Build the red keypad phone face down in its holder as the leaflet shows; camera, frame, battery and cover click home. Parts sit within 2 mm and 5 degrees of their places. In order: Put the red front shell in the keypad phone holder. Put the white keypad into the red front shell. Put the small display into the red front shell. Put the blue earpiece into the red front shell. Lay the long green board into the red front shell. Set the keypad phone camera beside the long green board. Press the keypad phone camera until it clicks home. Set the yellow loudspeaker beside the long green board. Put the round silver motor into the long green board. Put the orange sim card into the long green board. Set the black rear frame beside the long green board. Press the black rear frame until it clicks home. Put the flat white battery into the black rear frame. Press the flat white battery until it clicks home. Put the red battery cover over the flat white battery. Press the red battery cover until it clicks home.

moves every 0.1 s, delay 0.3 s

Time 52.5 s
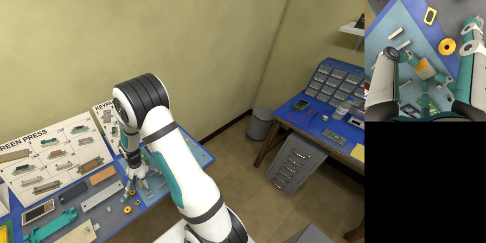C543 R453711366505600494439508579045t500468634i602467638m517524633r483524633l398467638e482559333

R502497500t500500501m500501500r500501500
R501496500t500499501m501501500r499501500
R501495499t500498502
R501494499i501500499m502502501r498502501l499500499
R501492500t500497503i506498496m503504504r497504504l494498496
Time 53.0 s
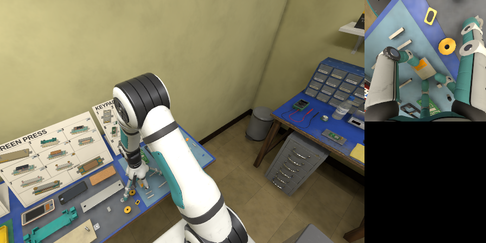C543 R453711366505600494439508579045t500467635i602467638m517524633r483524633l398467638e482559332

R501490500t500499501i508497494l492498494
R501490500t500501498i507498494l493498494
R501492500i504499496l496499496
R501493500i503499497
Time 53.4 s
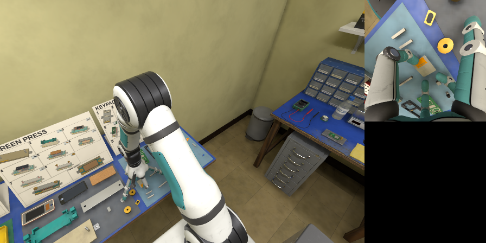C543 R453708366505600494439508579052t500465637i606465635m520527635r480527635l394465635e483558331

R501494500t500499501i502499498l494498494
R502496500
R502498499i504499496
Rl496499496
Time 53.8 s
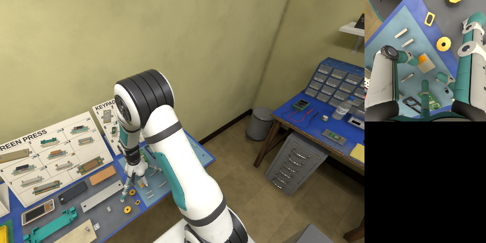C543 R453705366505600494439508579053t500466635i609465633m521528637r479528637l392465634e485556330

hold
R501499500500499500500t500502498m499499498r501499498l497499497
R501499500500493501500t500503497m500501500r500501500
R501498499500486502500t500502499i502499498m499499499r501499499l498499498
R502496498500476502500t500499500i504499496m500499498r500499498l497499497
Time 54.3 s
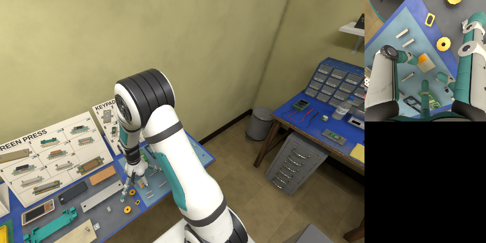C543 R453704366505600494439508579054t500465636i609465633m521528637r479528637l390465632e485555329

R502495498500466503500t500501500m500499500r500499500
R502495498500461503500t500501500i502499498m499499499r501499499l498499498
R502496498500460503500t500501499i504499496m499499498r501499498l497499497
R502496498500460502500t500499500i503499497m499500500r501500500
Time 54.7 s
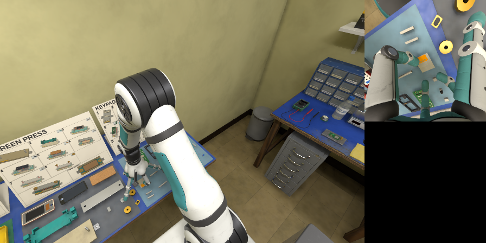C543 R453704366504600495423506564051t500467635i609465633m520527635r480527635l391465632e486554328

R503495498500460502500t500501499i501499499m499499499r501499499l499500499
R502494498501460502500t500500499i504498496m501500500r499500500l497499497
R502495498501461502500t500502500i502499498m499498499r501498499l498499498
R502496498501465502500t500501500i500501500m499499499r501499499l499500499
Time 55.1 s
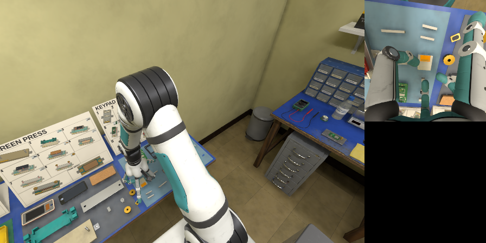C543 R453702365503600497401503510049t500468634i609465633m519526634r481526634l390464632e487552327

R502497498501471501500i498501502m499499499r501499499l501500501
R502497499500481501500t500501498i498501502m499499498r501499498
R502498499500489501500t500499499i504499496m500500499r500500499l496499496
R502501500500495500500i504499496l496499496
